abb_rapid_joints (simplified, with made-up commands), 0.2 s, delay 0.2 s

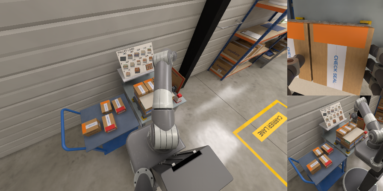R joints 24 65 -26 63 13 86 6, 614 -354 295, -1 29 -96, 5 -96 -29, 124, tips 0 -75 176, 30 73 178, 0 73 178, -30 73 178. Torso joints 921. Base. Camera 5 127 1079, 51 -24 -82, -42 -91 0
MoveAbsJ [24.4,65.1,-26.3,62.6,13.5,85.6,5.9], v10, fine, tool0;
g_MoveTo 124.3;
Set_thumb [0.0,-74.7,176.0];
Set_index [30.3,73.0,177.9];
Set_middle [0.0,73.0,177.9];
Set_ring [-30.3,73.1,177.8];
Set_torso [921.3];
Set_base [0.0,0.0,0.0];

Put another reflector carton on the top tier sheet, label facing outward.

MoveAbsJ [24.7,65.4,-26.3,62.0,13.3,86.0,5.7], v20, fine, tool0;
g_MoveTo 123.6;
Set_thumb [0.0,-74.6,176.1];
Set_index [30.3,72.4,178.0];
Set_middle [0.0,72.5,178.1];
Set_ring [-30.3,72.5,178.0];
